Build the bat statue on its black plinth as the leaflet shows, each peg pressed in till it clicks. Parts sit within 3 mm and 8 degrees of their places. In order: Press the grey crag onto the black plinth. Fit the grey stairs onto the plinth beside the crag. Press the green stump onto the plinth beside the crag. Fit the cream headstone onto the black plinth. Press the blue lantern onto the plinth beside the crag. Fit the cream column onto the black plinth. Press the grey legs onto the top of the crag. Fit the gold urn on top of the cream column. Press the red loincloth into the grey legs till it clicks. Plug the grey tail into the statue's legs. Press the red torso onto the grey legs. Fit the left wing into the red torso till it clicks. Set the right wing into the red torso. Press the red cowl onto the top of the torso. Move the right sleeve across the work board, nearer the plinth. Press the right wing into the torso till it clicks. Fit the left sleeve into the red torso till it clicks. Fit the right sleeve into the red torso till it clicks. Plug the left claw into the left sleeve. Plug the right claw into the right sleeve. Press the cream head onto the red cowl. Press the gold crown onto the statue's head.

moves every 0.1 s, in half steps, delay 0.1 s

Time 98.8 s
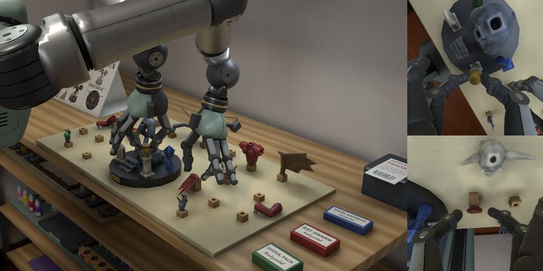C523 R498643540475594478566500425041t500470645i523600632m500529646r477601631e507536491 L468629549492598517598505520015t500517644i523423645m500484647r477422645e424523579

Lt500508500i500490495m500492499r500490495
Lt500511501i500484491m500491500r500486492
Rt500501500i500503497m500499500 Lt500508501i500486492m500494500r500486492
Rt500505500m500496500 Lt500503501i500486491r500487491
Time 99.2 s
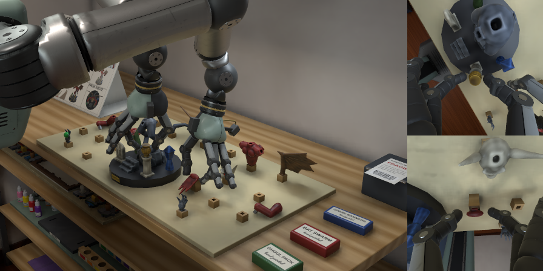C523 R498645540475594478566500425041t500470645i523600632m500529646r477601631e507538491 L468629549492598517598505520029t500524644i523412639m500477646r477412640e424523579

Li500489492r500490492
Rt500505500i500503497m500496500 Lr500492494
Rt500505500m500496500 Li500496496
Rt500505500m500496500 Li500498498r500497498
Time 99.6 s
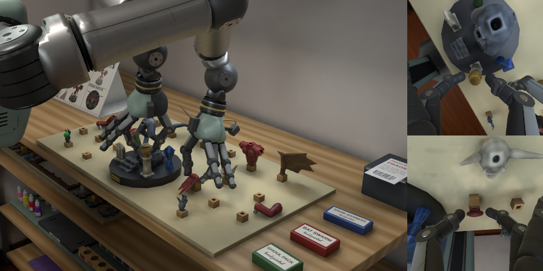C523 R498645540475594478566500425032t500475645i523599632m500525646r477601631e507538491 L468629549492598517598505520032t500526645i523399631m500476646r477399630e424523579

Rt500505500m500496500
Rt500499500m500496500
Rt500501500m500499500 Li500499500
Rt500506498i500502498m500491497r500500499
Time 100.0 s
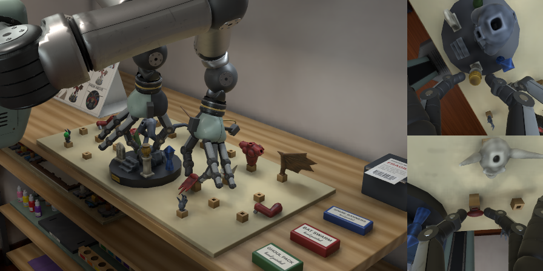C523 R498645540475594478566500425027t500477645i523599632m500522647r477601631e507538491 L468629549492598517598505520032t500526645i523398629m500476646r477398629e424523579

Rt500513496i500499501m500483494r500497502
Rt500516494i500496503m500479491r500494505
Ri500494504m500480492r500494505
Rt500515495i500494504m500479492r500495503
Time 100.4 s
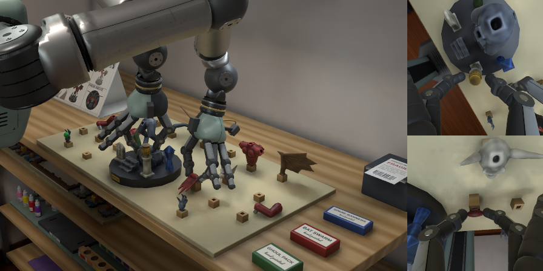C523 R498645540475594478566500425024t500479644i523596635m500520646r477594636e507538491 L468629549492598517598505520032t500526645i523397629m500476646r477398629e424523579

Ri500493504r500496502
Ri500493504r500497502
Ri500493504r500494504
Ri500493504r500493504
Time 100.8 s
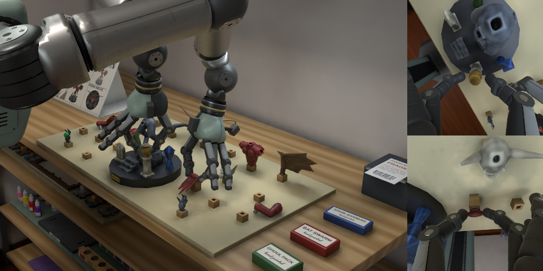C523 R498645540475594478566500425023t500479644i523587640m500520646r477590639e507538491 L468629549492598517598505520032t500526645i523397629m500476646r477398629e424523579

Ri500493504r500496502
R496498500i500493503r500498501
Rr500497501
hold
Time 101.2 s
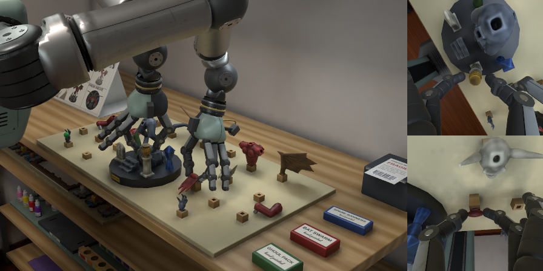C523 R498645540475594478566500425023t500479644i523579644m500520646r477584642e507538491 L468629549492598517598505520032t500526645i523397629m500476646r477398629e424523579

R496498500
Rr500496502
hold
L498490498
L500476496
